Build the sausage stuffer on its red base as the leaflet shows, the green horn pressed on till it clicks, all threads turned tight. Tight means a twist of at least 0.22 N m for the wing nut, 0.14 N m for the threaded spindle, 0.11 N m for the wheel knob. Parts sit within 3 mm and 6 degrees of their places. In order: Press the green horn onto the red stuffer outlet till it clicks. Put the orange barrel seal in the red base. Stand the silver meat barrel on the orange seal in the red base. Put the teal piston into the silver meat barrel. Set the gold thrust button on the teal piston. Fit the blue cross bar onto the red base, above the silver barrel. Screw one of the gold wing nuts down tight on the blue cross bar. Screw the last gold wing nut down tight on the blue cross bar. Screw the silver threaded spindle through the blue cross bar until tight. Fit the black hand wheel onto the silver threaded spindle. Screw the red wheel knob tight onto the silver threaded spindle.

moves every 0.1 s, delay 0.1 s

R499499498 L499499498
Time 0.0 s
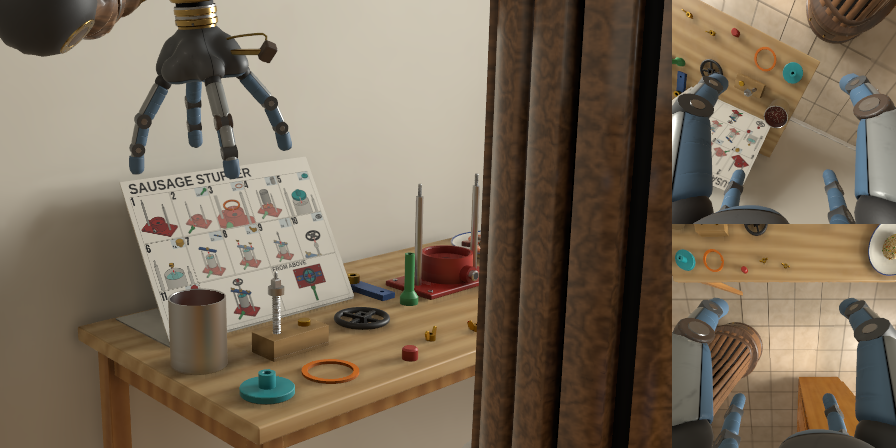C514 R607543602490599512599511493196t500390679i609500679m500609679r391500679e685502523 L455560595508599507534504406195t500610679i610500679m500390679r390500679e427505488

R492503496505496500500t500506500i494500500m500494500r506500500 L497502492506501503500
R481509491512491501500t500512500i489500500m500489500r511500500 L494506481515504508500
R476510487516488501500t500511500i489500500m500489500r511500500 L493506475519505511500e509534444
R477508486516489501500t500509500i489500500m500489500r511500500 L494504475518504511500
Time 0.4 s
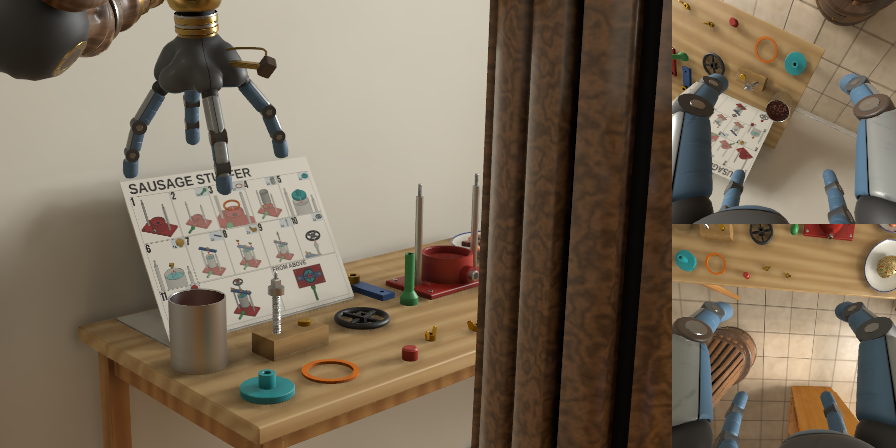C514 R600546600487596525599512506179t500401679i599500679m500599679r401500679e685506516 L453562590499597525529524407195t500610679i610500679m500390679r390500679e428515472

R480509489514490500500t500506500i489500500m500489500r511500500e502505483 L495505479516503511500
R480510492513490500500t500505500i489500500m500489500r511500500e503503486 L494506482515503511500e502512455
R479511493514490499500t500505500i489500500m500489500r511500500e505500488 L493507482514504511500e488499454
R478511492515490499500t500507500i489500500m500489500r511500500e511491496 L493508480514505512500e481490454
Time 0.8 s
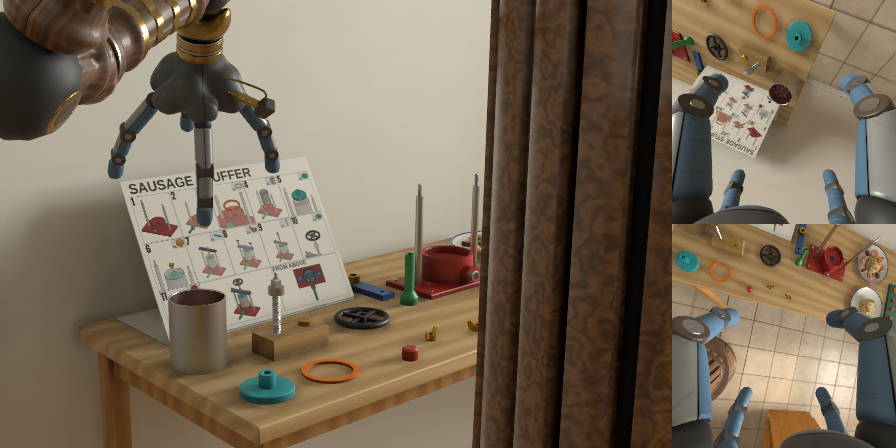C514 R591550597483589542597508523159t500408679i586500679m500586679r414500679e687507508 L450564582486587548517550415195t500610679i610500679m500390679r390500679e429521450

R478510490515489498500t500508500i489500500m500489500r511500500e515481506 L493508477515505513500e479485455
R476511488516487497500t500508500i489500500m500489500r511500500e513481513 L491509470515506516500e484484451
R473513487517486496500t500508500i489500500m500489500r511500500e504492509 L488511463514509520500
R471514486517484494500t500509500i489500500m500489500r511500500e496502506 L487513458507512523500
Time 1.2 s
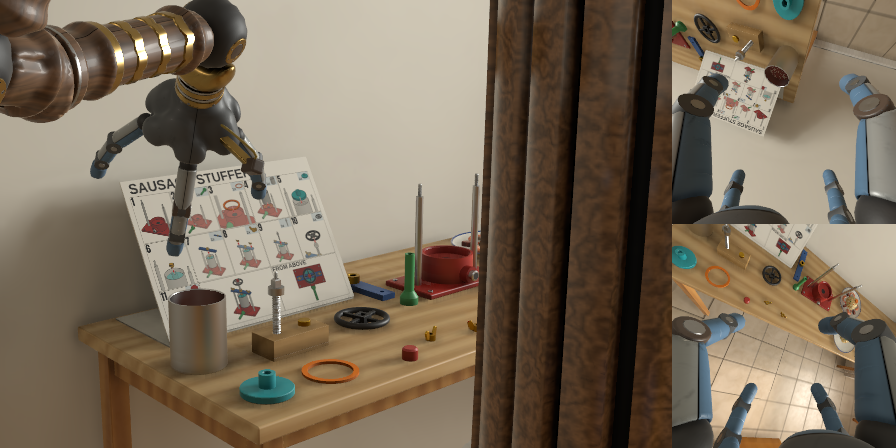C514 R580555594478578559591495541136t500418679i573500679m500573679r427500679e692501511 L445568571472568568494570429195t500610679i610500679m500390679r390500679e422515427

R469515486517482491500t500509500i488500500m500488500r512500500e491505509 L485515454497515526500
R469516488516481489500t500509500i488500500m500488500r512500500e489504516 L482516451489516527500
R471516490514480487500t500509500i488500500m500488500r512500500 L479518449485515526500
R473514491512480486500t500511500i487500500m500487500r513500500 L481516453485512523500
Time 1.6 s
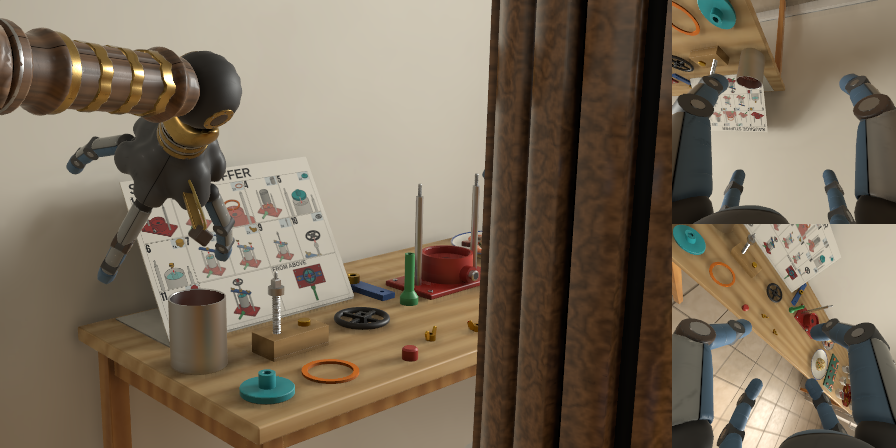C514 R566562589472566569573468561110t500430679i560500679m500560679r440500679e687503518 L437575549463562569452551429195t500610679i610500679m500390679r390500679e411500416

R476512491511480486500t500512500i487500500m500487500r513500500 L486511463488508517500
R478510491509480486500t500512500i487500500m500487500r513500500e488496527 L491507476492504510500
R479510491508480486500t500513500i487500500m500487500r513500500e487495528 L496503489496501504500
R478511491508480486500t500513499i494500499m500494499r506500499
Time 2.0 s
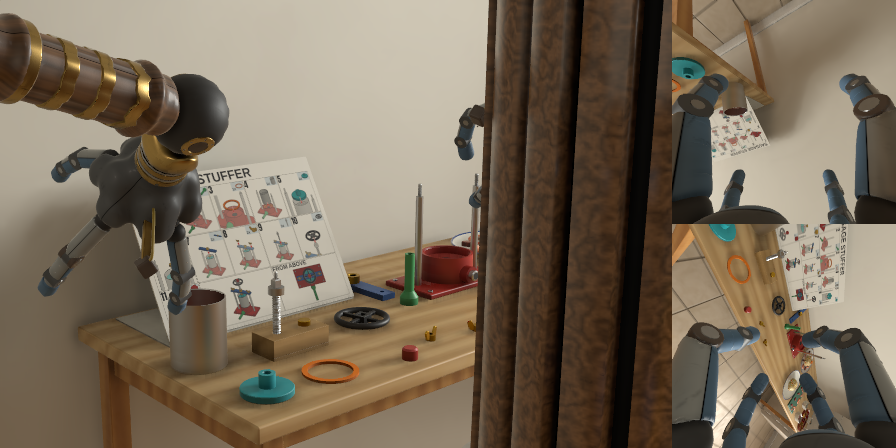C514 R555567585465563569542445572080t500445679i544500679m500544679r456500679e682501530 L432578538458563565438533429195t500610679i610500679m500390679r390500679e406493414

R477511491508480486500t500513499i494500499m500494499r506500499
R476511491508480486500t500513500i496500500m500496500r504500500 L501499500500500500500
R476512491509480486500t500503499i492500498m500492498r508500498
R475512490509480487500t500514494i474500489m500474489r526500489e472491535
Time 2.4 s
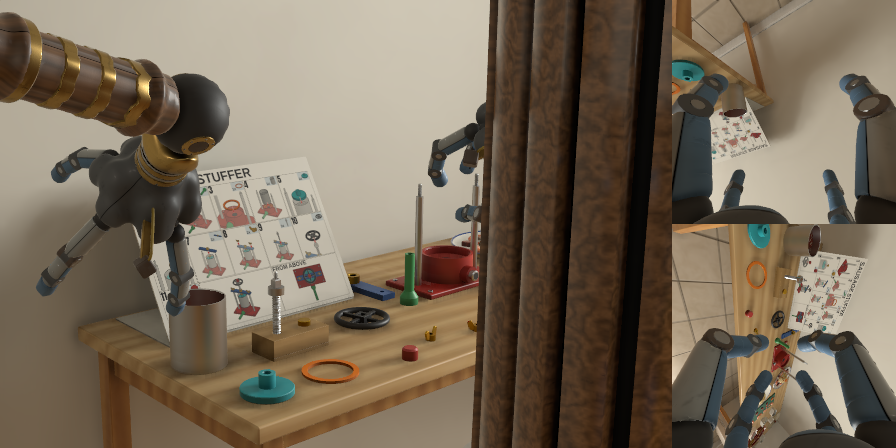C514 R544572582458563565506430571059t500459679i538500679m500538679r462500679e673498545 L432578538458563565438532429195t500610679i610500679m500390679r390500679e406493414

R473513489509480488500t500503500i500500501m500500501r500500501e468491535
R471514489510480488500t500511497i489500496m500489496r511500496
R470514489510480488500t500494503i514500505m500514505r486500505
R471514489509481489500t500497502i509500503m500509503
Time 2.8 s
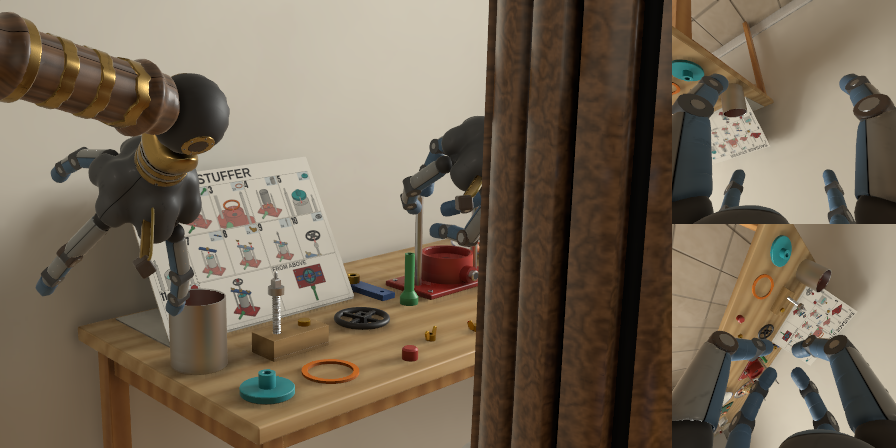C514 R531579578451562561471422556040t500467676i527500675m500527675r473500675e659495559 L432578538458563565438532428195t500610679i610500679m500390679r390500679e406493414

R473513490509483491500e465495523
R481508492507488494500
R493503496503494497500
hold
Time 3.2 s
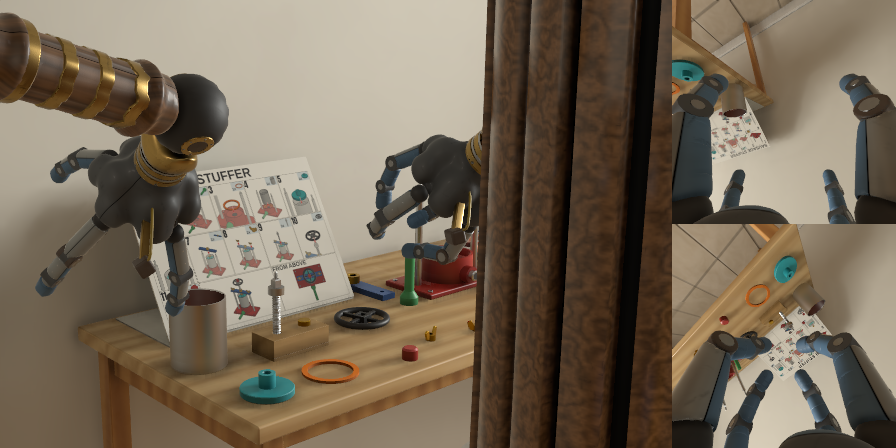C514 R522583575446562558454421542055t500462679i537500679m500537679r462500678e648494566 L432578538458563565438533428195t500610679i610500679m500390679r390500679e406493414

R502499499
hold
hold
hold
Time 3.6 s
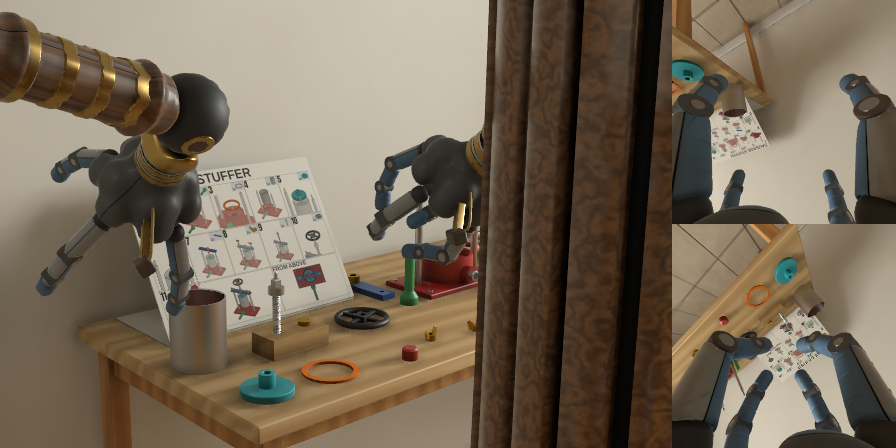C514 R522583575446562557454421542055t500462679i537500679m500537679r462500678e648494566 L432578538458563565438533428195t500610679i610500679m500390679r390500679e406493414

R502499499
L502499499
hold
hold
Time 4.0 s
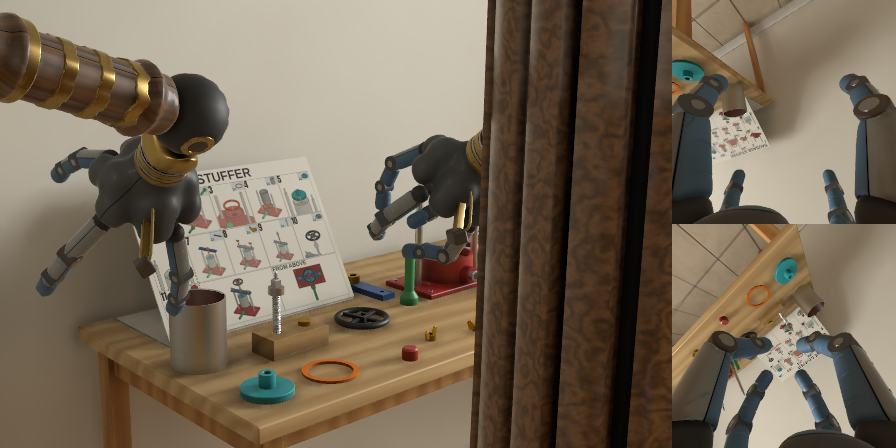C514 R522583575446562557454421542055t500462679i537500679m500537679r462500678e648494566 L432578538458563565438533428195t500610679i610500679m500390679r390500679e406493414

hold
B501499501
B503494502
L501499500 B507488505
B512481507
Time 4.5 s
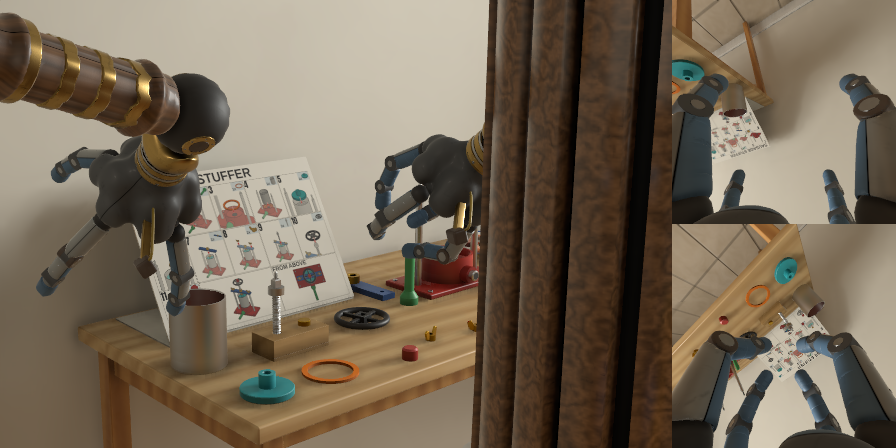C514 R522583575446562557454422541055t500462679i537500679m500537679r462500678e649494569 L432578538458563565439533428195t500610679i610500679m500390679r390500679e408494415

B516475510
B519469512
B522464514
B525460516
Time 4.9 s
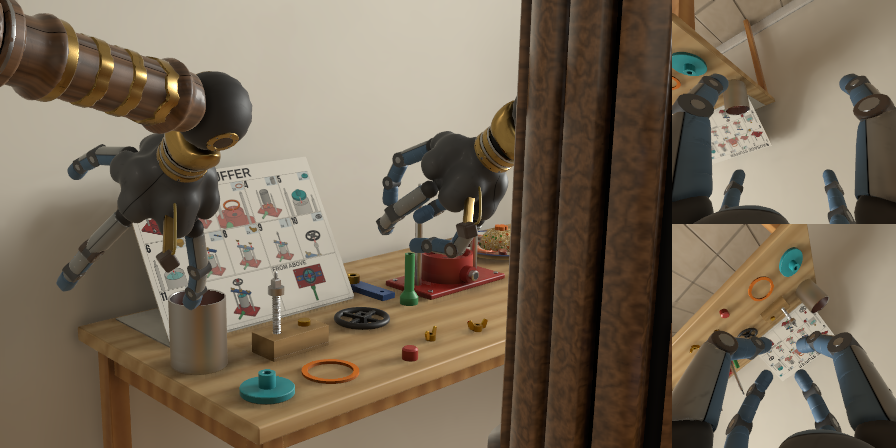C514 R527583586444562555453422540055t500462679i537500679m500537679r462500678e654494584 L438578546455563564441533426195t500610679i610500679m500390679r390500679e418494423

B528456518
B531451520
B533447521
B535445522
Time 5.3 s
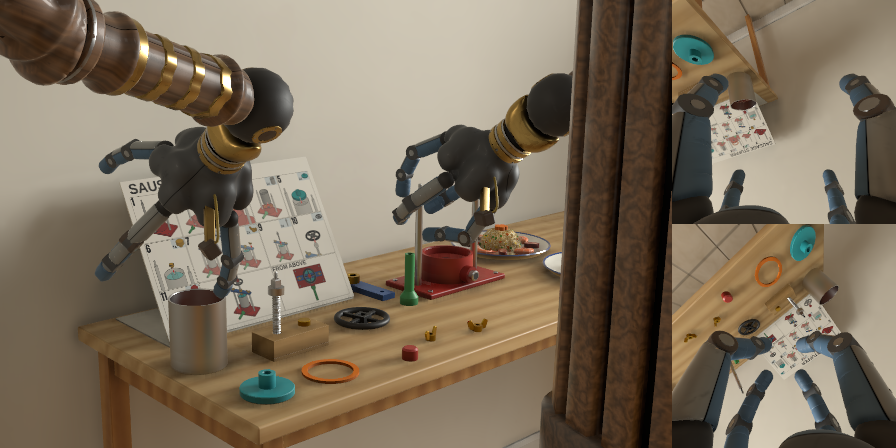C514 R533583602441562552450421537055t500462679i537500679m500537679r462500678e660494610 L446578557452563561445533423195t500610679i610500679m500390679r390500679e435494434

B536443523
B537441523
B538440524
R501499499 B538440524
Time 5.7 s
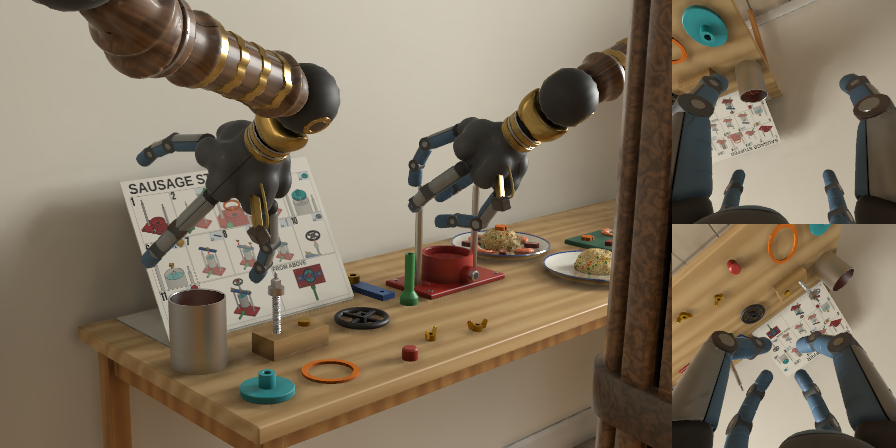C514 R540583625438562548448422534055t500462679i537500679m500537679r462500678e666494641 L457578574448563557451533419195t500610679i610500679m500390679r390500679e454493449

B538441524
B537442524
B536443523
B534445522
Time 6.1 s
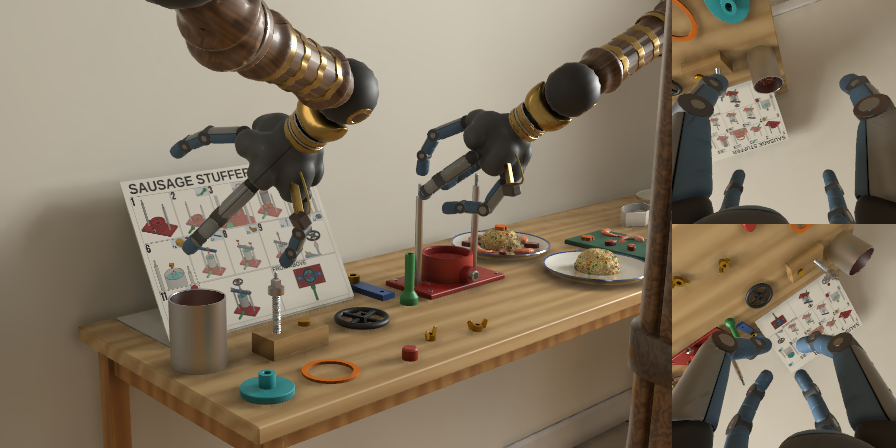C514 R545583648434562543446421530055t500462679i537500679m500537679r462500678e669494673 L466578591443563553457532416195t500610679i610500679m500390679r390500679e472493466

B533448520
B530452519
B527457518
B525461516
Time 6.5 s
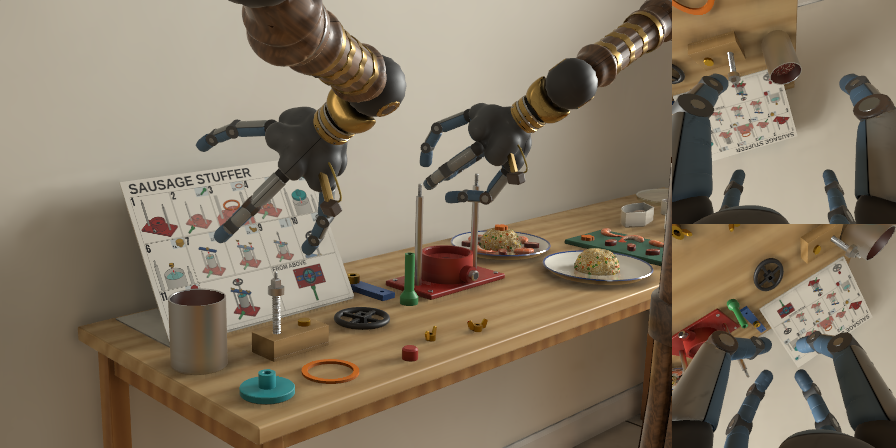C514 R548583668432562539444421527055t500462679i537500679m500537679r462500678e671494699 L473578606440563550462532413195t500610679i610500679m500390679r390500679e486493481

B522466514
B518471511
B514477509
B510483507
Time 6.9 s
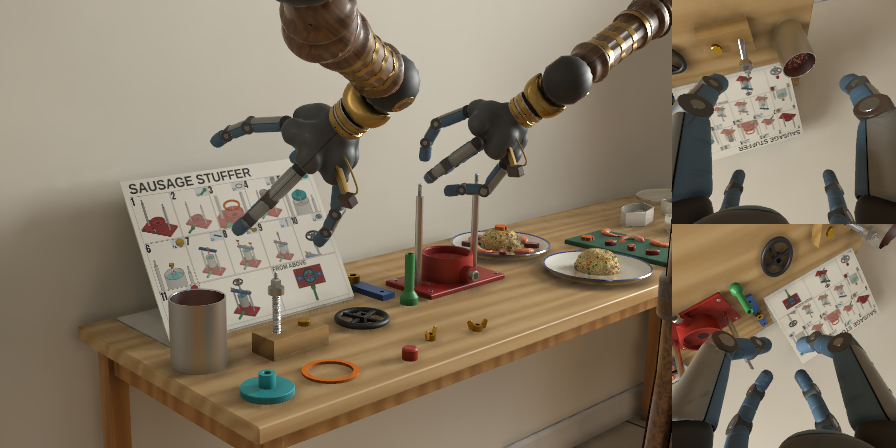C514 R549583681430562536443422524055t500462679i537500679m500537679r462500678e671494716 L476578616438563547466532412195t500610679i610500679m500390679r390500679e493493491

B506489505
hold
hold
hold
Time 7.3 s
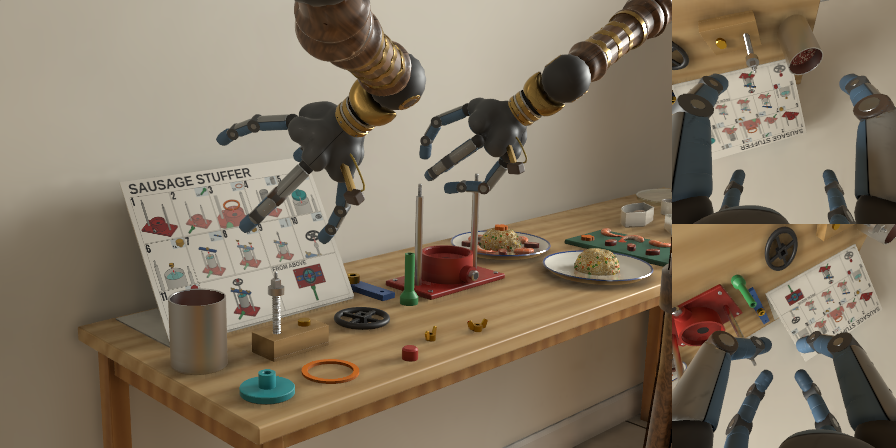C514 R550583684430562535443421524055t500462679i537500679m500537679r462500678e671494719 L477578618438563546467532411195t500610679i610500679m500390679r390500679e495493493

hold
hold
hold
hold
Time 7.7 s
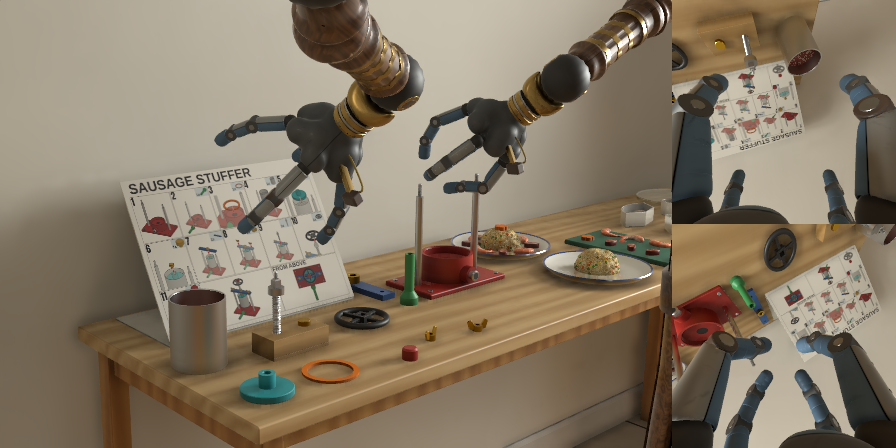C514 R549583683430562535443422523055t500462679i537500679m500537679r462500678e670494719 L477578618438563547467533412195t500610679i610500679m500390679r390500679e495493493

hold
hold
hold
R501501499 L501501499
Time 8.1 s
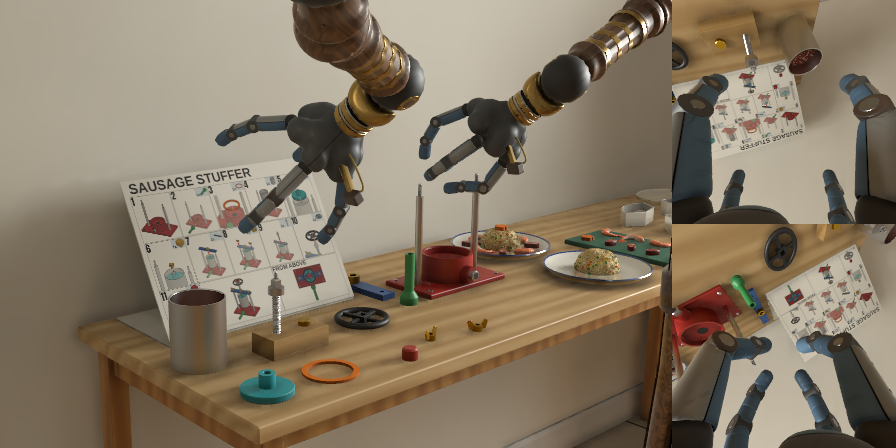C514 R549583684430562535443421523055t500462679i537500679m500537679r462500678e670494719 L477578618438563547467533412195t500610679i610500679m500390679r390500679e495493493

R501506500e499506500 L501505500e499507502
R501512500e499513501 L501512500e499514502
R501519500e499519500 L501519500e499520501
R501524500e500522499 L501523500e500523502
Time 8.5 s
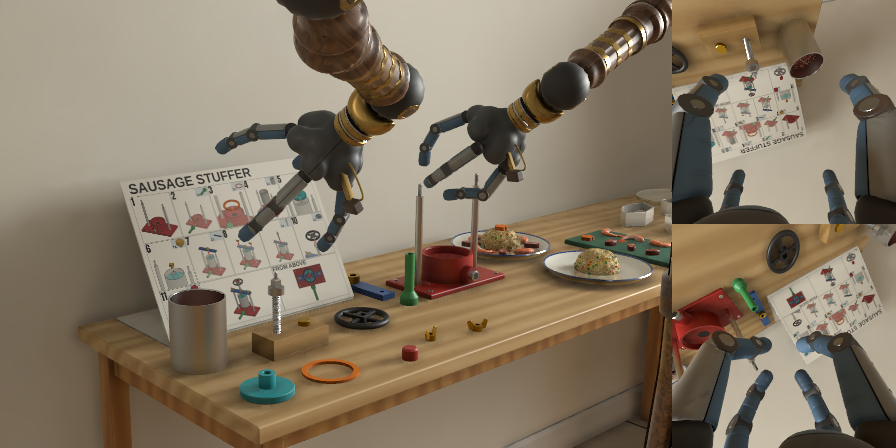C514 R549588684430562535443422524055t500462679i537500679m500537679r462500678e670499719 L477584618438563547467532412195t500610679i610500679m500390679r390500679e495499493

R501525499e500523498 L502525500e501524502
R502521499e500521499 L502522500e500522502
R502519499e500519500 L502519499e499520501
R501519500e499519501 L502518499e499519501
